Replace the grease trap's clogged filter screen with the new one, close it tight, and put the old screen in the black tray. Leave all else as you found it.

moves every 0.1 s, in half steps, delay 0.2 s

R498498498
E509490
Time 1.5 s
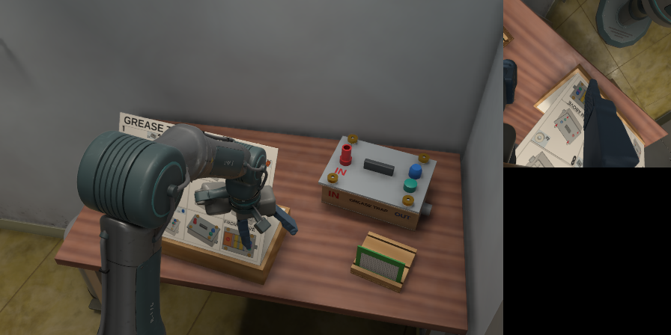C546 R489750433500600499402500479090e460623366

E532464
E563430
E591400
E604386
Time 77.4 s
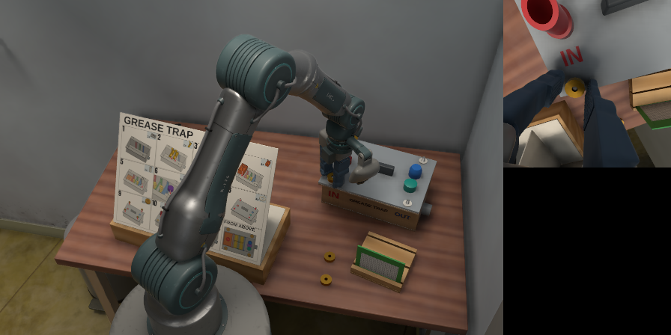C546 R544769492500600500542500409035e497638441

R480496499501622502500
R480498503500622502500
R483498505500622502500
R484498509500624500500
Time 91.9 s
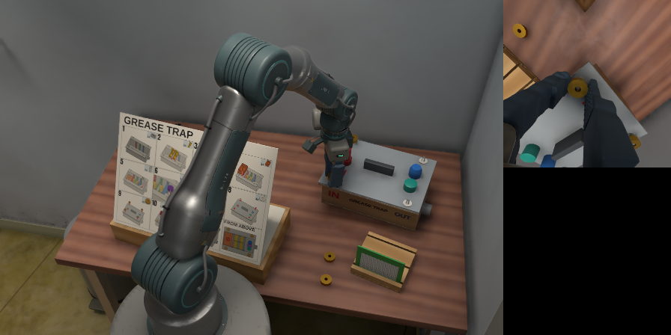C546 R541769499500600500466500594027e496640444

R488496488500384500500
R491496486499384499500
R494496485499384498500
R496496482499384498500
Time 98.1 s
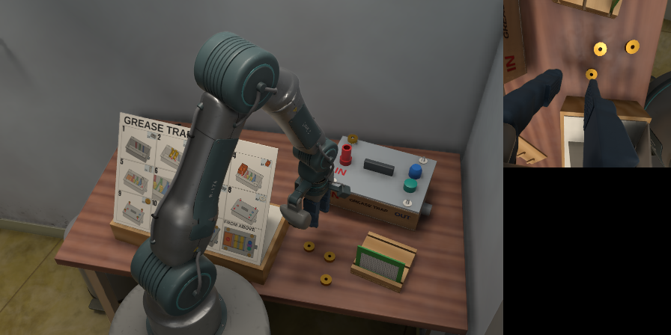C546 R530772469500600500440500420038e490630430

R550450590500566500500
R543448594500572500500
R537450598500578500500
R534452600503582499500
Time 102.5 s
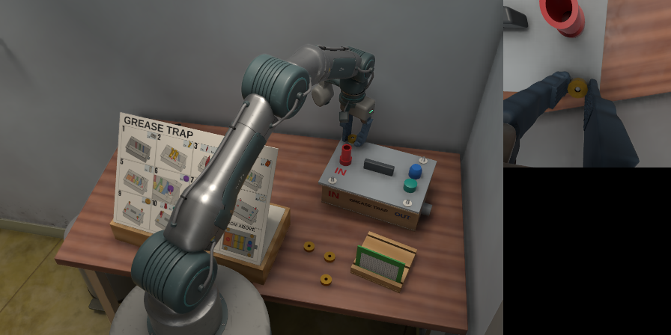C546 R557770534500600500412500548027e506664464

R499496482499378498500
R501496484500378498500
R504496484498380498500
R506496485499380497500
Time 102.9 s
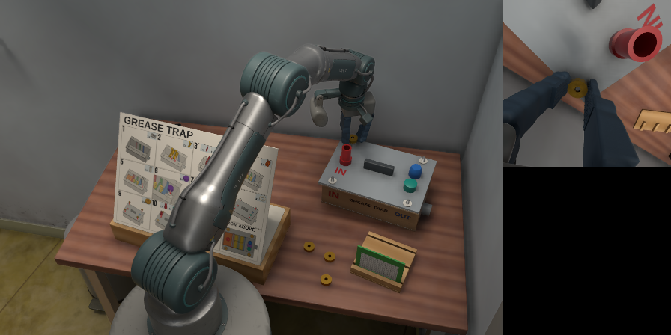C546 R557770531499600501411500455027e506662462

R509496486499378497500
R510496490500378497500
R512496492501378497500
R511496496501378497500
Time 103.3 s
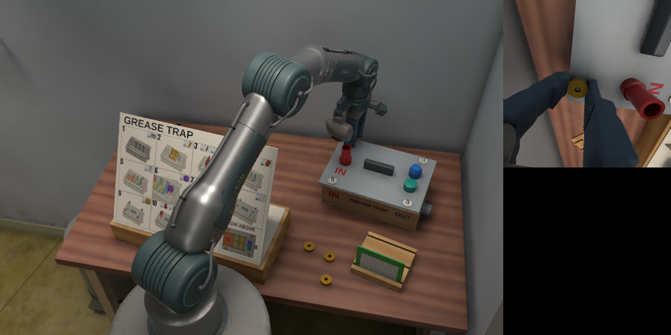C546 R559770529500600500474500403027e506662461

R512496498500378498500
R510496501500386498500
R506496500501426498500
R501496498501470498500
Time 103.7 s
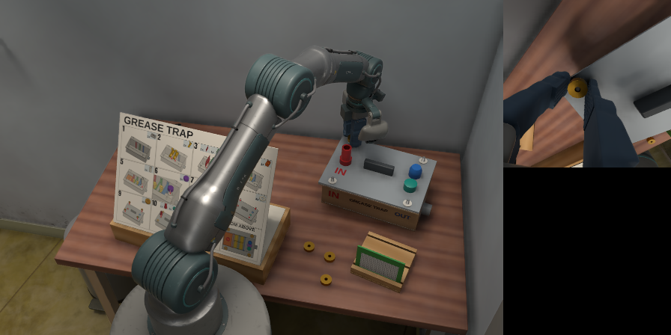C546 R562770530500600500552500415027e508663461

hold
hold
R499496494500500500510
R501496491500500500508
hold
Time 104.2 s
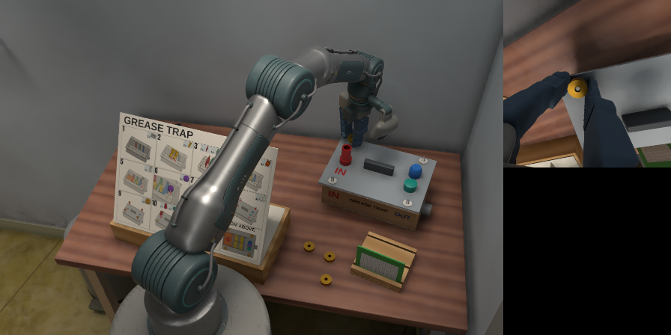C546 R562770530500600500557500418027e508663461

R499496494500508500500
R492498497500544500500
R486498496500584500500
R482496495500608500500
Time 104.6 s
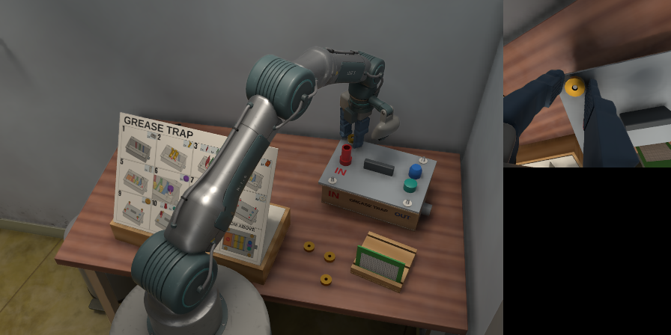C546 R562770529500600500548500412035e508663461

R480496496502612501500
R482496498502612500500
R484496501500612502500
R485496506501612502500
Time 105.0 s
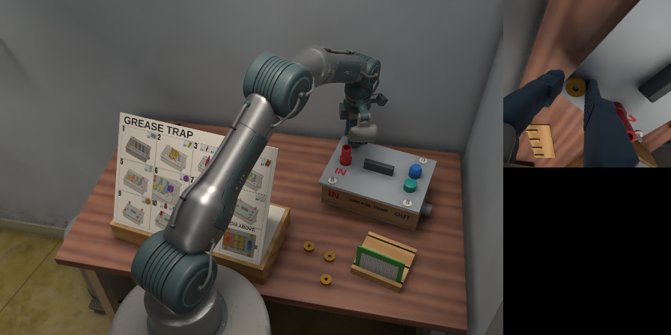C546 R559770529500600500483500401035e506661461

R487498509501614502500
R487498510500614500500
R490496512500612500500
R492496514500612500500
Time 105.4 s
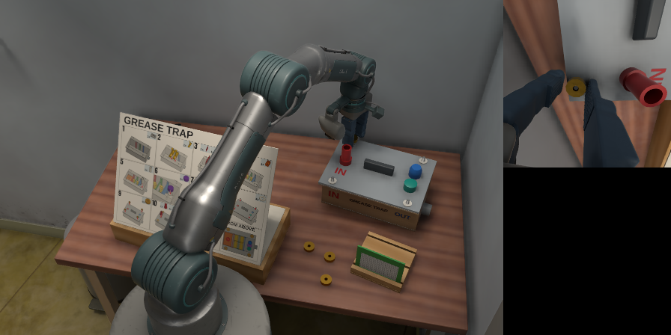C546 R556770530500600500418500443035e505661462

R498496514501612503500
R502498514502612502500
R505498512500612500500
R505496511500612500500
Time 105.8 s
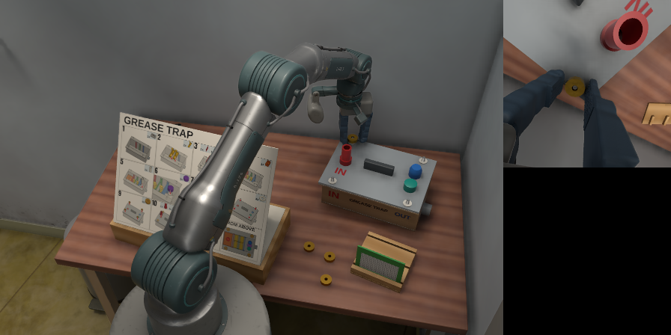C546 R555769534500600500402500518035e505663464

R507496510502604499488
R508496501503568500500
R505498494500528500500
hold
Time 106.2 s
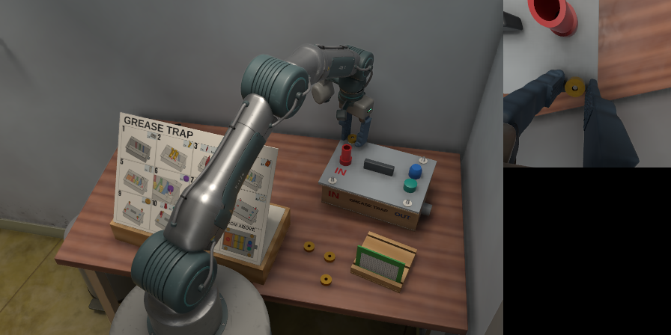C546 R557770536500600500442500582030e506666465

R498494496500492500500
R494494494500456500500
R490494490501416498500
R490494487501392498500
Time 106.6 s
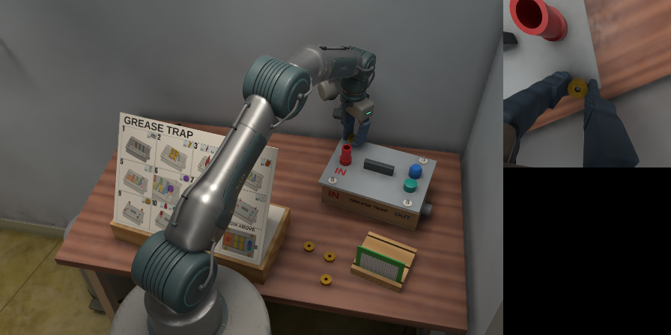C546 R558770535500600500436500576027e506666465

R493496485500388500500
R496496484497388499500
R497496484497388499500
R500496484500388498500
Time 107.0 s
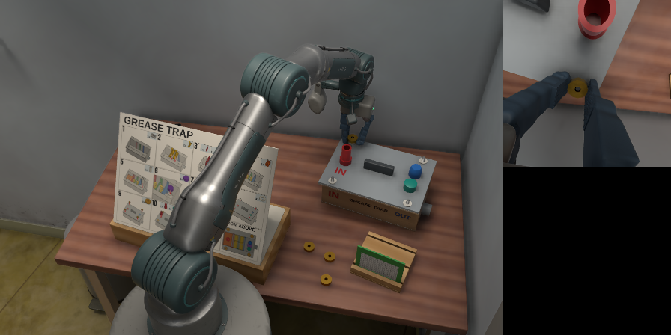C546 R556770533500600501401500510027e505663463

R503496484500388498500
R505496485499388498500
R507494488499388497500
R509496489500386497500
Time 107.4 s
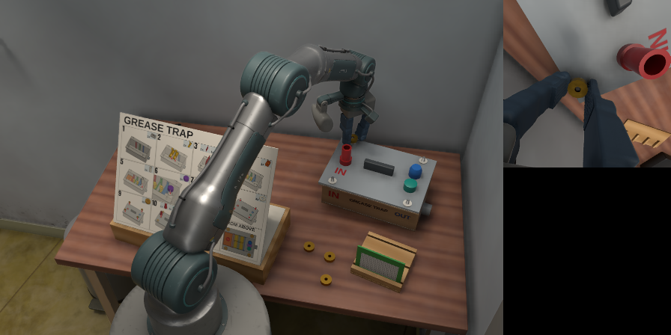C546 R557770531499600501417500445027e506662462

R511496491499386498500
R512496493499388498500
R511494497501388498500
R512494499500388498500
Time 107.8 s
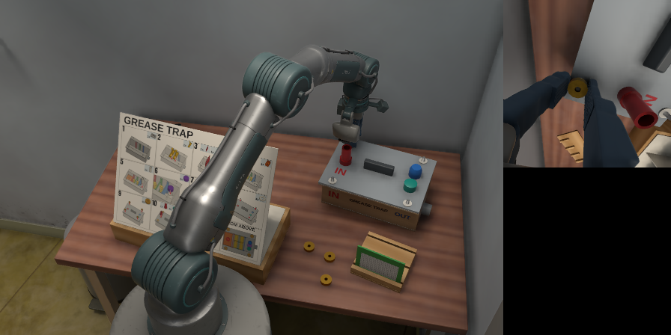C546 R559770529499600500481500402027e507662461

R510494501500394498500
R506494500501432498500
R501496498501472498500
hold
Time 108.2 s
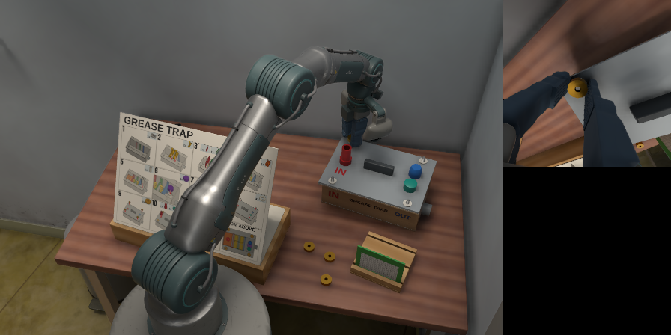C546 R561770530499600499553500415027e508664462

hold
R501496496500500500510
R503494492500500500508
hold
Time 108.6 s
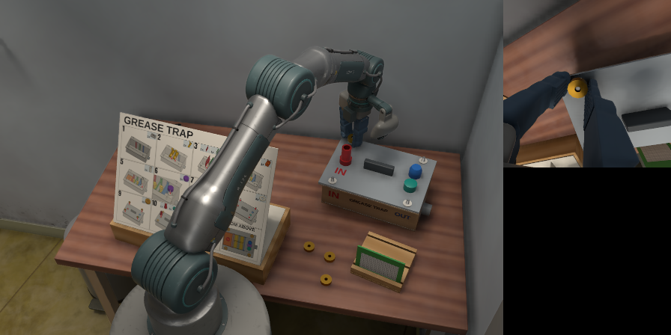C546 R562770530500600500557500418028e508664462

R499496494500508500500
R491500496500544500500
R484498494500584500500
R481496492502608501500
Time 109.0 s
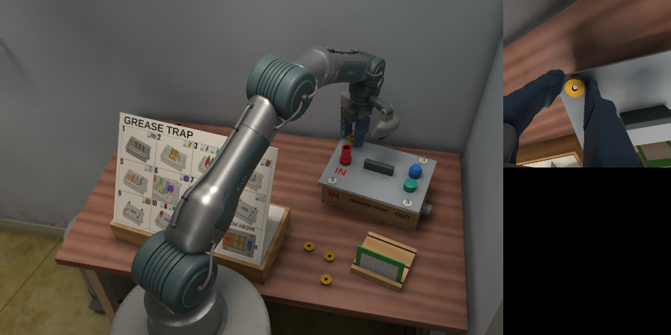C546 R561770529500600500540500408035e508663461

R482496496502612501500
R482498500500612500500
R482496503500612500500
R483496505500612500500
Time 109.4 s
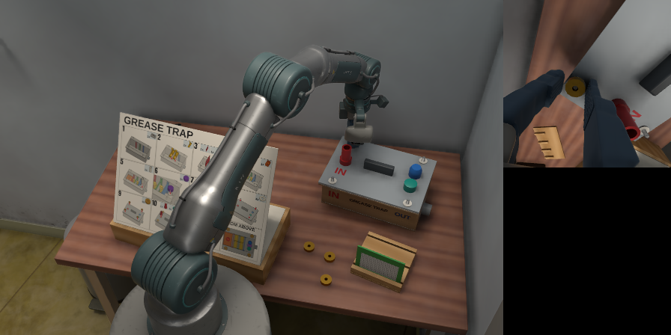C546 R558769529500600500464500407035e506661461

R486496507501612502500
R489498511501612502500
R492498512502612501500
R493498512500612500500
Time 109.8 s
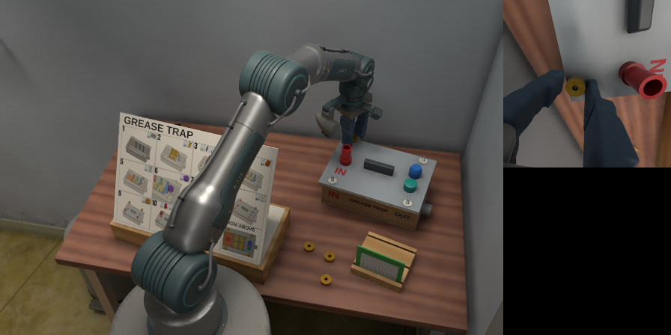C546 R556769531500600500409500460035e505661462

R498496514499612502500
R500496514500612502500
R505496514502612500500
R505496511502612499500
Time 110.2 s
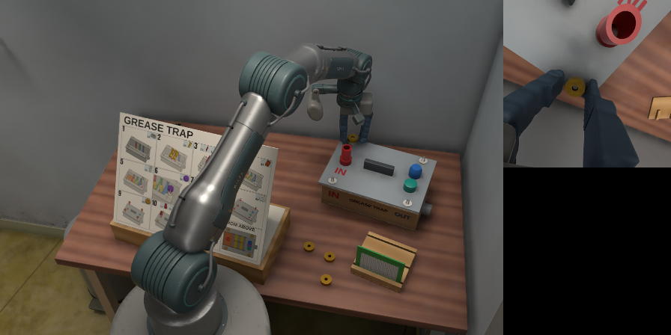C546 R556769534500600499407500536035e505664464

R509496509502606499488
R508498501500568500500
R505498494500528500500
hold
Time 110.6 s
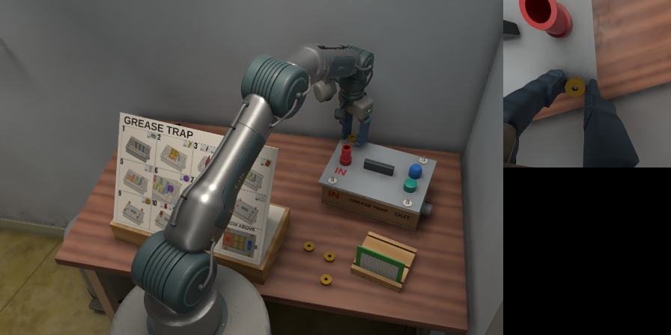C546 R557769536500600500442500582034e506666465

R497494498502492501500
R493494493500456500500
R490494490501416498500
R490494487501392498500
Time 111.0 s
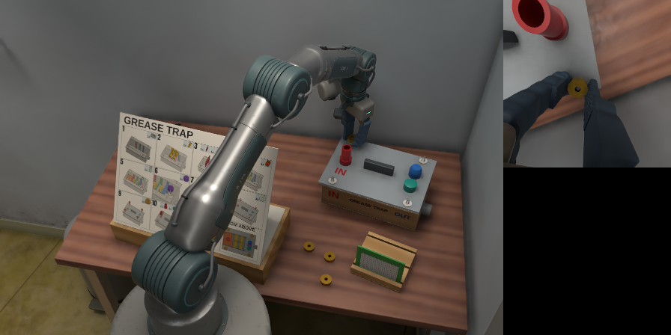C546 R558770535500600500435500576027e506666465

R493494485500386500500
R494494485497388499500
R497494484498388499500
R500494484500388498500
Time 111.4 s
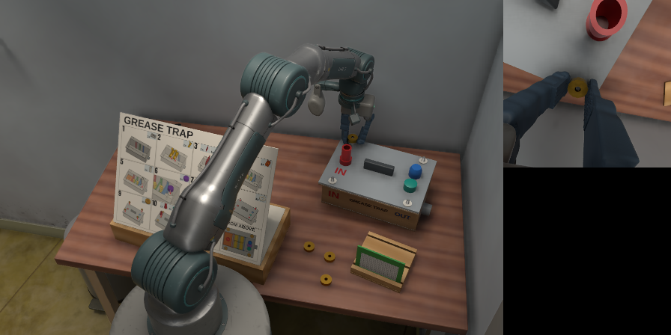C546 R556770533500600500400500500027e505663463

R504494484500388498500
R507494485499388498500
R508494486499388497500
R509494489500388497500
